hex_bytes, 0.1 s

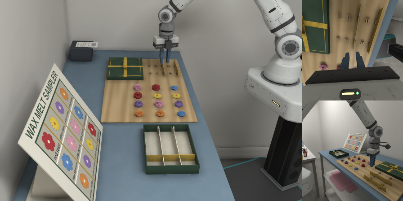R 92 628 1424, 1 100 0, 95 -1 30, 20. Base. Camera 721, 2 51 86, 100 -4 0

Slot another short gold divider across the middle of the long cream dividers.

8C382F8008077E98AED15800800800
